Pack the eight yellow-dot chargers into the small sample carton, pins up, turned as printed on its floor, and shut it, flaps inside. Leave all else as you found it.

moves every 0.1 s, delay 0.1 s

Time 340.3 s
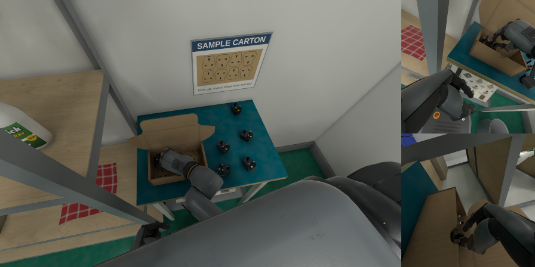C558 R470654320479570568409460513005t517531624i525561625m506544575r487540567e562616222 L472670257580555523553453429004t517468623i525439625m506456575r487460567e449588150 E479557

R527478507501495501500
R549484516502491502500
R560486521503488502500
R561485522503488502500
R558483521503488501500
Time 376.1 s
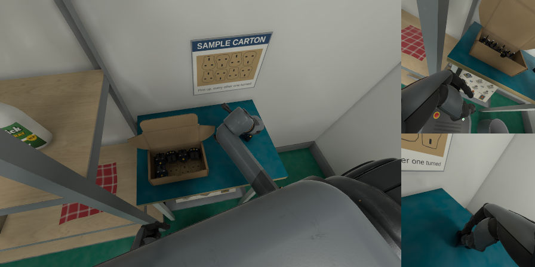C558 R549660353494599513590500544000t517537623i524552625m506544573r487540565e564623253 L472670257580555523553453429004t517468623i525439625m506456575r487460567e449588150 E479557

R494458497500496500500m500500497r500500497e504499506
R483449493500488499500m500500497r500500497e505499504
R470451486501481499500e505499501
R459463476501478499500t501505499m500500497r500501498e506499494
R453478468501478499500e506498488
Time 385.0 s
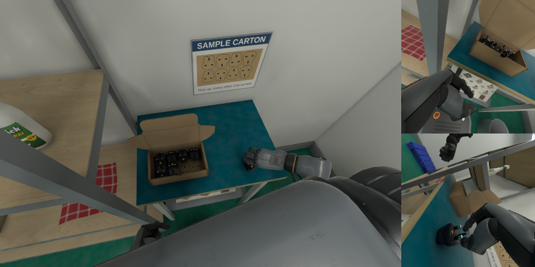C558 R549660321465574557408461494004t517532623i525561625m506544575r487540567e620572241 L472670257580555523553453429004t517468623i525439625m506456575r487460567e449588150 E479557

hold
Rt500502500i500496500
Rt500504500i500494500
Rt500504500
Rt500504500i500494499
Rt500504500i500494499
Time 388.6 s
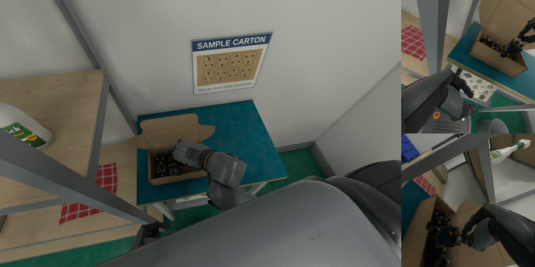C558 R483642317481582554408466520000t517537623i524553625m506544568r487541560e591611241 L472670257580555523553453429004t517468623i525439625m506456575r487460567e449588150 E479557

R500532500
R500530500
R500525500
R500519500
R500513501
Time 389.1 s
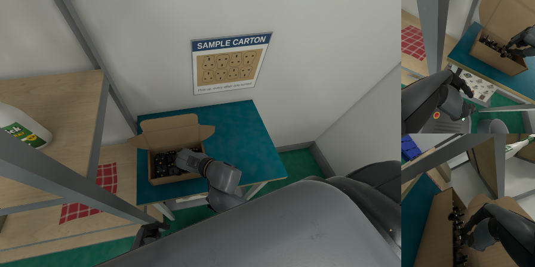C558 R483657317481582554408466520000t517537623i524553625m506544568r487541560e586613237 L472670257580555523553453429004t517468623i525439625m506456575r487460567e449588150 E479557

R501509501
R500505500
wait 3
Rt501502499i500498499
Rt501500500i500499500
Rt500499500i500501500
Rt500498500i500502500
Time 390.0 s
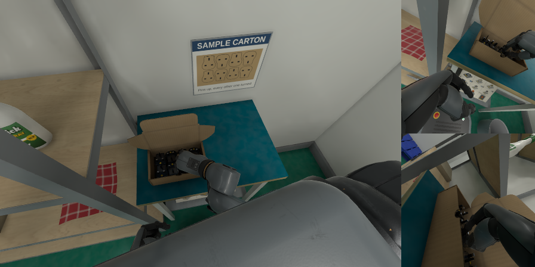C558 R483659317481582554408466520000t516537623i524554625m506544568r487541560e585613236 L472670257580555523553453429004t517468623i525439625m506456575r487460567e449588150 E479557

Rt500497500i500502500
Rt500497500i500503500
Rt500496500i500506500m500500503r500499503
Rm500500505r500499505
Rm500500506r500499505
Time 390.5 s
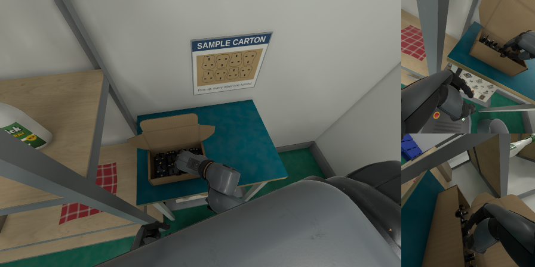C558 R483659317481582554408466520002t516533623i525559625m506544570r487540562e585613236 L472670257580555523553453429004t517468623i525439625m506456575r487460567e449588150 E479557

Rr500500504
hold
Rm500500501
R500496500m500500501r500500501
R500491500
R500484500
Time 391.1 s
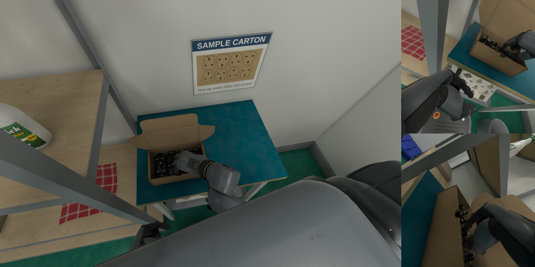C558 R483658317481582554408466520004t516532623i525561625m506544574r487540566e586613237 L472670257580555523553453429004t517468623i525439625m506456575r487460567e449588150 E479557

R500476500
R500478500
R500489500
hold
hold
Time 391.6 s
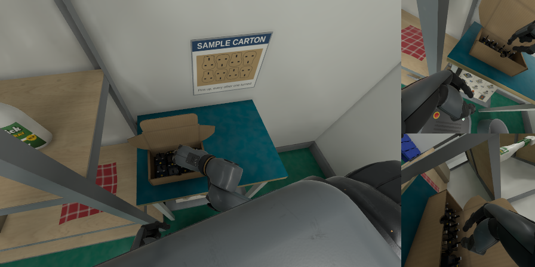C558 R483650317481582554408466520004t516532623i525561625m506544575r487540567e589612239 L472670257580555523553453429004t517468623i525439625m506456575r487460567e449588150 E479557

hold
Re507497512
R500499500e515494526
R500500501e518492533
Re517490536
R499500500e516488539
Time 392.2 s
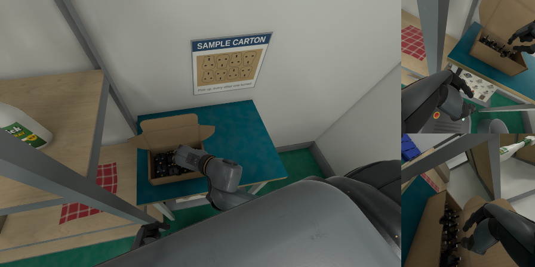C558 R483650317482582555408466520004t516532623i525561625m506544575r487540567e595609252 L472670257580555523553453429004t517468623i525439625m506456575r487460567e449588150 E479557

R499499499500499501500e514486540
Re512485541
R499500500e509483543
Re505481544
Re503479544
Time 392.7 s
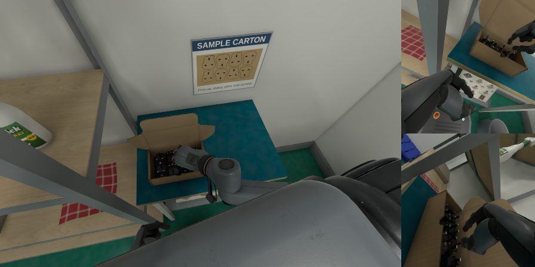C558 R483649317481581555408466519004t516532623i525561625m506544575r487540567e601600274 L472670257580555523553453429004t517468623i525439625m506456575r487460567e449588150 E479557

Re500478543
R500500499e496477541
Re493476540
R499500500e490477538
R499500500e488477536
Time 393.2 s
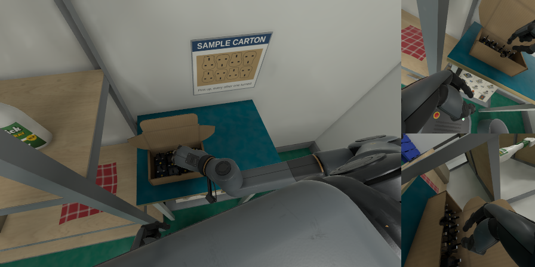C558 R483650317481581555408466519004t516532623i525561625m506544575r487540567e598588296 L472670257580555523553453429004t517468623i525439625m506456575r487460567e449588150 E479557

R499500500499500500500e486477534
R500500499e485478530
Re490486518
R500500500
hold
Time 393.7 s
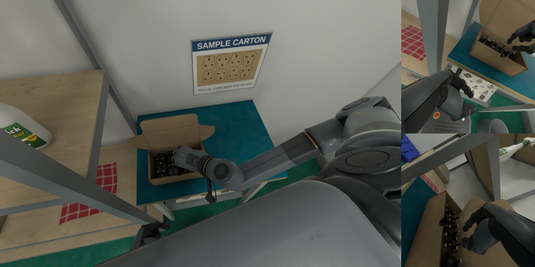C558 R483650317481582554408466519004t516532623i525561625m506544575r487540567e593580307 L472670256580555523553453429004t517468623i525439625m506456575r487460567e449588150 E479557

hold
R523487504492498497500
R546475508483496494500
R556470509480495493500
R553472508480495493500
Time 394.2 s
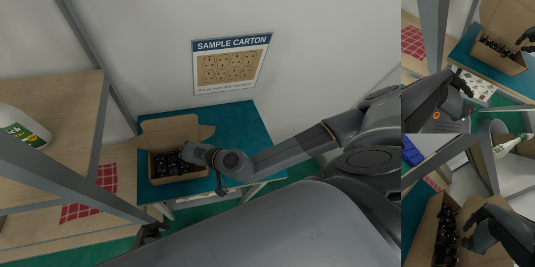C558 R496644319484590541406474521004t516532623i525561625m506544575r487540567e606559302 L472670256580555523553453429004t517468623i525439625m506456575r487460567e449588150 E479557

R539478508485496495500
R523487507491498497500
R516492507493498497500
R516493509494498497500
R516493509494499498500
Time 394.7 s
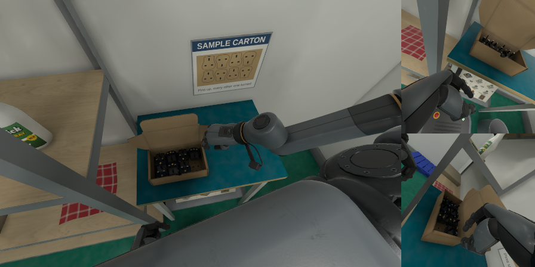C558 R512635322490598520403486520004t516532623i525561625m506544575r487540567e612540293 L472670257580555523553453429004t517468623i525439625m506456575r487460567e449588150 E479557

R516493508494499498500
R514493509495499498500
R510495512496499499500
R507498514497500499500
R507499516498500499500e495490504
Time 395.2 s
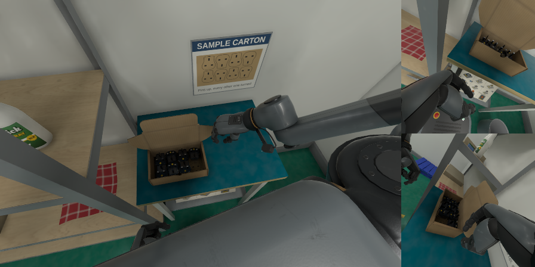C558 R519632327492599510402490519004t516532623i525561625m506544575r487540567e611532292 L472670257580555523553453429004t517468623i525439625m506456575r487460567e449588150 E479557

R507499516498499498500e494490505
R507499514498499498500e494491505
R507498513497499498500e495491505
R507498515
R506500523498499499500e489492514
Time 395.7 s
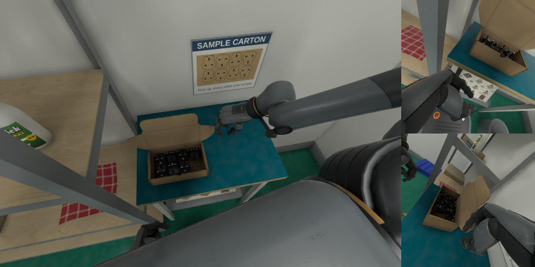C558 R523631335494600506402492519004t516532623i525561625m506544575r487540567e607527294 L472670257580555523553453429004t517468623i525439625m506456575r487460567e449588150 E479557

R505503535498500499500e485496521
R502504542e486505523
R501506549499500499500
R500508556
R491508558498499499500
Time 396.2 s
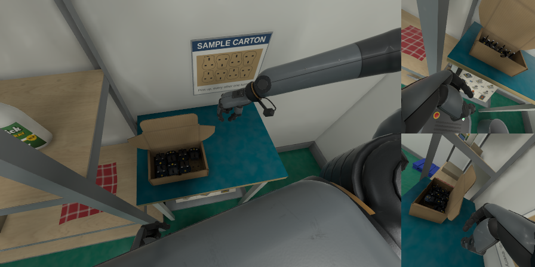C558 R525633356495600504402494518004t516532623i525561625m506544575r487540567e599530307 L472670257580555523553453429004t517468623i525439625m506456575r487460567e449588150 E479557

R479508552496499499500e465520537
R463506533493499498500e460513534
R450504509491499497500e458506529
R445502491491498496500e459503524
R447502482491498496500e460500519
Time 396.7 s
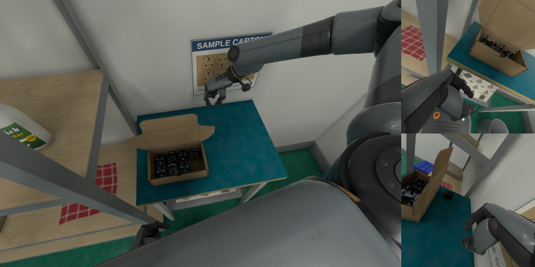C558 R507637372498600491401500516004t516532623i525561625m506544575r487540567e578537323 L472670256580555523553453429004t517468623i525439625m506456575r487460567e449588149 E479557

R448502479491498497500e460500516
R448502480491498497500
R448502480491498497500
R448503480491498497500e458510509
R447503479491498497500e455510506
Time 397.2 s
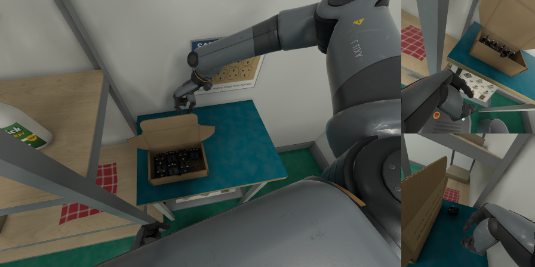C558 R479638361506597474401509511004t516532623i525561625m506544575r487540567e556540331 L472670256580555523553453429004t517468623i525439625m506456575r487460567e449588150 E479557

R447502479491498497500e458518504
R448501479491498497500e460523501 Le500500501
R449503479491498497500e456523497 Le500500501
R448503480491498497500e452522492
R450504480491498497500e450526488
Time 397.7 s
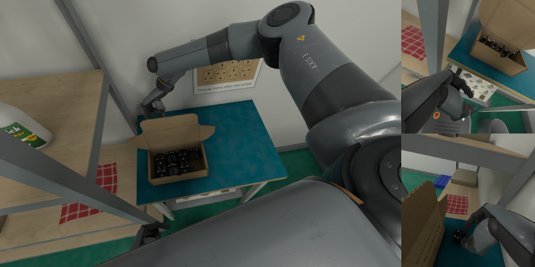C558 R454639351512591460401516506004t516532623i525561625m506544575r487540567e538548331 L472670257580555523553453429004t517468623i525439625m506456575r487460567e449588150 E479557

R466502487494499498500e465517489
R485501494
hold
hold
R501500501500500500500
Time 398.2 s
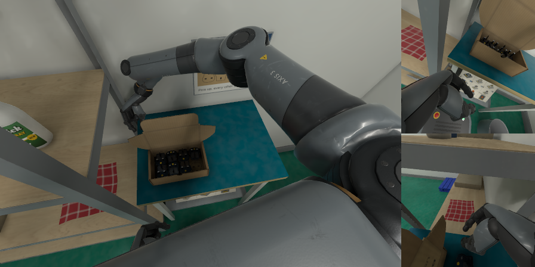C558 R439639345516586452402519502004t516532623i525561625m506544575r487540567e523555327 L472670257580555523553453429004t517468623i525439625m506456575r487460567e449588150 E479557

R500500500
hold
R500500500
hold
hold
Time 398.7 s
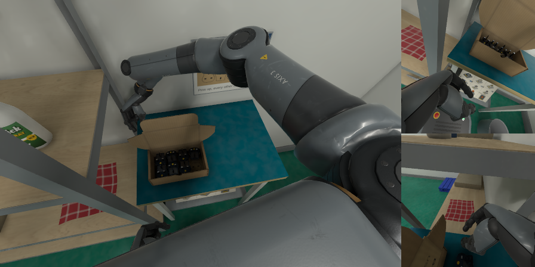C558 R440639345516586452402519502004t516532623i525561625m506544575r487540567e523555327 L472670257580555523553453429004t517468623i525439625m506456575r487460567e450588150 E479557

R509515507500505500500
R518531514500509500500
R523538517500511500500
R522537516500511500500e510518499
R515529510500507500500
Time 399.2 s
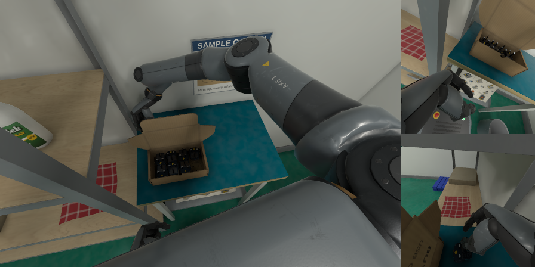C558 R447652350510586450403519514004t516532623i525561625m506544575r487540567e528563327 L472670257580555523553453429004t517468623i525439625m506456575r487460567e449588150 E479557

R507520504
R501512501
R500507500
R500503500
hold
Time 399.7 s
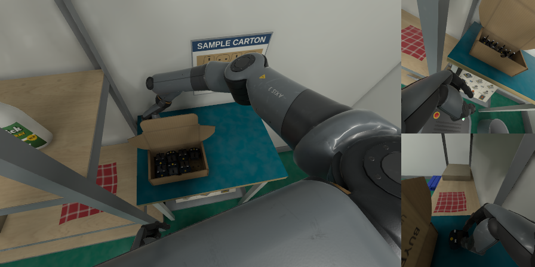C558 R450660352508586450404520518004t516532623i525561625m506544575r487540567e527568326 L472670257580555523553453429004t517468623i525439625m506456575r487460567e450588150 E479557

hold
hold
hold
hold
Rt501504500i500495500
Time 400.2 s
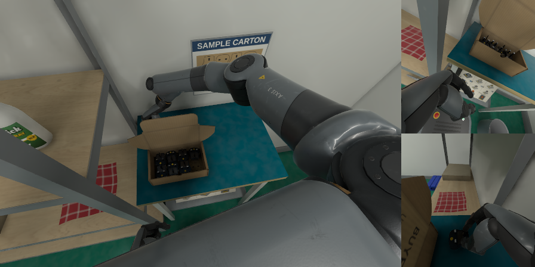C558 R449660352508586450404519518004t516532623i525561625m506544575r487540567e527568326 L472670257580555523553453429004t517468623i525439625m506456575r487460567e449588150 E479557

R500499500
Ri499495500
Rt500503501i500494500
Rt500503501i500494500
Rt500504500
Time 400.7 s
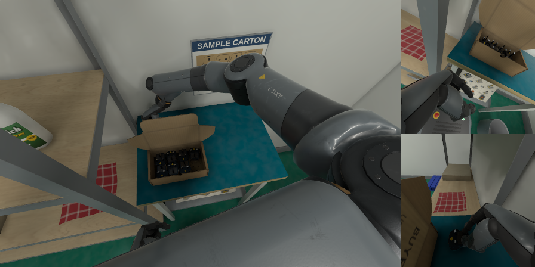C558 R449660352508586450404519518000t517536624i524554626m506544575r487540567e527568326 L472670257580555523553453429004t517468623i525439625m506456575r487460567e449588150 E479557

Rt500502499
Rt500506498i499494498m500500499r500500499
R501497500i500493497m500500497r500500497
R506480500500499500500t501508498i499492497
R514464502500498500500m500500497r500500497
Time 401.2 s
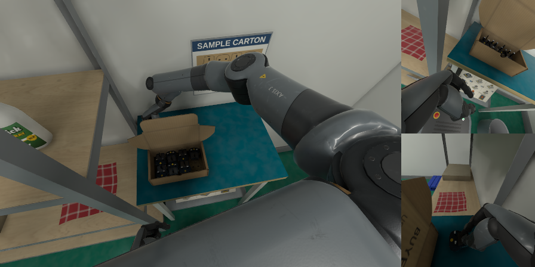C558 R450657352508586450404519518000t516537624i524552625m506544572r487540564e529565327 L472670256580555523553453429004t517468623i525439625m506456575r487460567e450588150 E479557

R535468504500495500500t502507498m500500497r500500497
R554482504500492500500m500500497r500500497
R563490505500490500500
R564491505500489500500m500500497r500501498
R563492505500489499500e540490498
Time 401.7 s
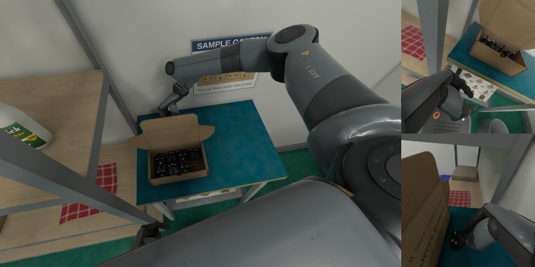C558 R477647354515587453402519504000t516538624i524552625m506544568r487540561e552555331 L472670256580555523553453429004t517468623i525439625m506456575r487460567e449588150 E479557

R564492504500490499500e535488497
R563492504500490499500
R563491505500489499500
R565492505500489499500e532492491
R564492505500490499500e528491490
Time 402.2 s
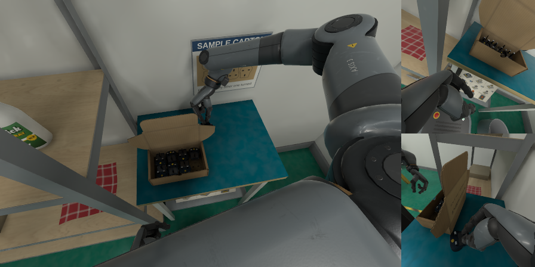C558 R511642357524587458403520486000t516538624i524552625m506544567r487541560e571549328 L472670257580555523553453429004t517468623i525439625m506456575r487460567e449588150 E479557

R564492505500490499500e526492490
R563492505500490499500e523492489
R564492505500489499500e522494488
R563492504500489499500e519495490
R563492504500489499500e517495490
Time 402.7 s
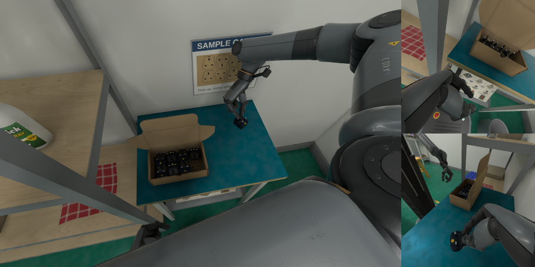C558 R545638360532587464407521469000t516538624i524552625m506544567r487541560e584545322 L472670257580555523553453429004t517468623i525439625m506456575r487460567e449588150 E479557

R563492504500487498500e514496491
R555494501500479498500e509498494
R544496498501471498500e506498497
R527499496502466498500e503495498
R511502494502464497500t503507498
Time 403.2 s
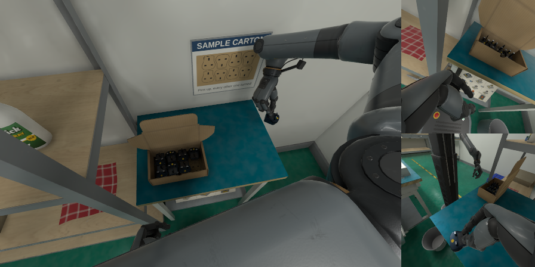C558 R571635360544587479424524439000t516538624i524552625m506544567r487541560e589543318 L472670256580555523553453429004t517468623i525439625m506456575r487460567e449588150 E479557

R500504492502463497500
R495505491502464498500
R493505490502464498500
R493505490502464498500e502495498
R493505490502464498500e502495498
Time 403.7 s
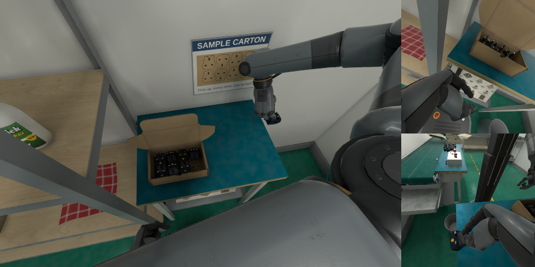C558 R570638357549585519486529405000t517538624i524552625m506544567r487541560e591540317 L472670257580555523553453429004t517468623i525439625m506456575r487460567e449588150 E479557

R494505490501464498500e505497496
R494505491501465498500e506497495
R495506491502465498500
R495505492502465499500
R495505491502464499500
